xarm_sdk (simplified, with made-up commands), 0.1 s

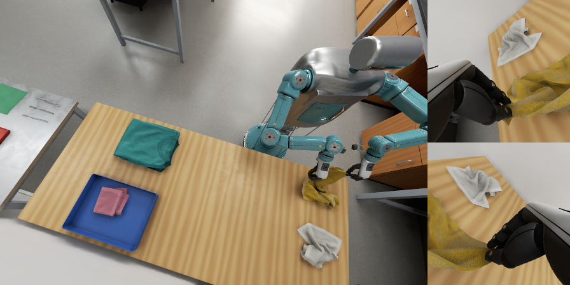R 484 -100 1006, 0 0 -100, 98 -19 0, 2, tips 15 34 125, 21 50 125, 3 52 126. L 485 118 1006, 1 0 -100, -100 6 -1, 0, tips 15 -35 125, 22 -50 125, 4 -49 125. Base. Camera 640 -711 1887, -36 8 -93, 2 100 7
right.set_servo_cartesian([484.5, -100.0, 1005.8, 179.8, -0.1, 79.2])
right.set_gripper_position(18)
right.move_thumb(15.1, 33.7, 125.3)
right.move_index(21.0, 49.8, 125.5)
right.move_middle(3.5, 51.7, 126.0)
left.set_servo_cartesian([484.9, 118.4, 1005.9, -179.7, -0.1, -93.4])
left.set_gripper_position(0)
left.move_thumb(15.1, -35.1, 125.1)
left.move_index(22.3, -49.5, 125.4)
left.move_middle(4.0, -48.6, 125.4)
base.move(0.0, 0.0, 0.0)

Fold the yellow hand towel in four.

right.set_servo_cartesian([477.8, -101.0, 1037.8, 179.8, -0.1, 81.2])
right.set_gripper_position(0)
right.move_thumb(16.8, 51.0, 120.1)
right.move_index(19.7, 37.6, 120.7)
right.move_middle(4.5, 46.1, 123.1)
left.set_servo_cartesian([477.9, 116.1, 1037.9, -180.0, 0.3, -93.1])
left.move_thumb(16.6, -53.2, 119.2)
left.move_index(19.8, -40.6, 121.9)
left.move_middle(4.4, -44.0, 123.0)
